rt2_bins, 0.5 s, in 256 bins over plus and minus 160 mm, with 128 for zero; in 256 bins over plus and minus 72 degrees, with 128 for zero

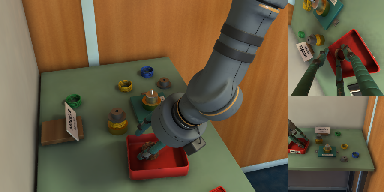R 621 -124 35, 26 -50 -83, -96 -4 -28, 53. Camera 761 395 580, -20 -78 -59, -97 25 0

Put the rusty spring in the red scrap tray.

0 128 128 126 128 128 128 119
